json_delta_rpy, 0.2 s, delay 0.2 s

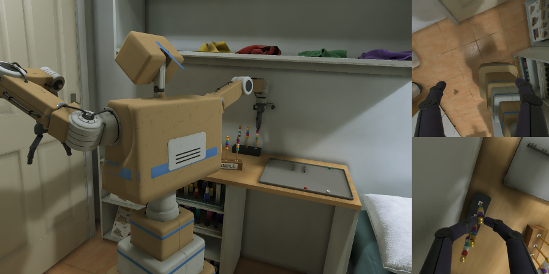R 41 -817 174, 0 0 -100, -58 82 0, 10, tips 0 -13 146, 0 13 146. L 409 217 136, 0 0 -100, 0 -100 0, 126, tips 0 75 146, 0 -74 147. Base. Camera -703 688 521, 58 -77 -25, -79 -61 5

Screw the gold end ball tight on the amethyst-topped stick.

{"right": {"position": {"x": 0.2, "y": -0.4, "z": -0.4}, "rotation": {"roll": -0.4, "pitch": -0.1, "yaw": -22.9}, "grip": 0.00}}
